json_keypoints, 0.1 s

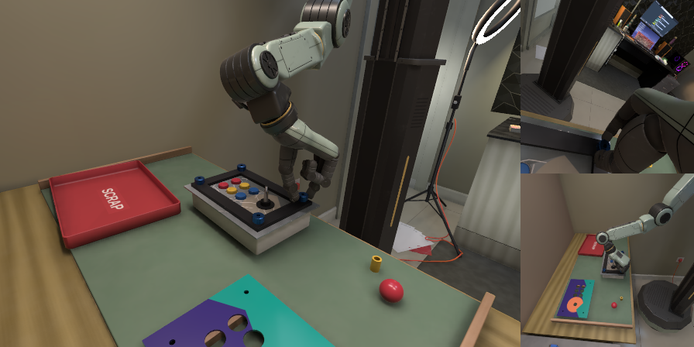R 376 386 893, 0 0 -100, -100 -8 0, 6, tips 20 38 148, 21 74 150, 8 54 76, -13 51 68. Base. Camera 608 860 1166, -26 -87 -41, -96 27 3
{"arm": {"points": [376.1, 385.4, 1013.4, 389.4, 386.7, 893.4, 363.1, 384.6, 893.4], "thumb": [19.8, 38.3, 148.4], "index": [21.0, 73.5, 150.0], "middle": [8.2, 54.1, 75.8], "ring": [-13.5, 51.4, 67.6]}, "base": [0.0, 0.0, 0.000]}

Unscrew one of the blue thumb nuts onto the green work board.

{"arm": {"points": [375.8, 384.7, 1013.3, 388.3, 385.0, 893.3, 363.6, 384.7, 893.2], "thumb": [19.8, 37.3, 148.4], "index": [21.0, 74.5, 150.0], "middle": [8.2, 53.9, 76.1], "ring": [-13.4, 51.4, 67.6]}, "base": [0.1, 0.0, 0.000]}
